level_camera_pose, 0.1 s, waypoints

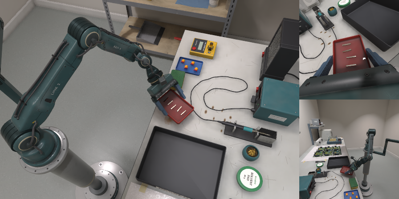R 46 836 462, 51 67 -54, -73 0 -69, 99. Camera 892, -6 86 50, 100 7 0
R512709366551567446427500431099

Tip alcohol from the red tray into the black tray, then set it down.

R511706363552567447428500430096
